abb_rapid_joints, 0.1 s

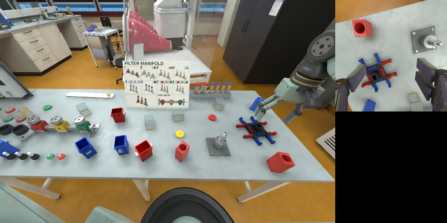R joints 77 108 -73 93 110 -105 14, 664 -230 220, -1 1 -100, -13 99 1, 90. Torso joints 619. Base. Head 21 44. Camera 232 30 552, 67 26 -70, 36 -93 0
MoveAbsJ [77.4,108.4,-73.2,92.7,110.4,-105.4,13.6], vmax, fine, tool0;
g_MoveTo 89.9;
Set_torso [619.0];
Set_base [0.0,0.0,0.0];
Set_head [21.3,44.3];

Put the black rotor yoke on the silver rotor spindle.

MoveAbsJ [72.8,105.5,-77.3,86.9,105.1,-103.0,3.2], vmax, fine, tool0;
g_MoveTo 55.9;
Set_torso [617.9];
Set_base [-0.1,0.0,0.0];
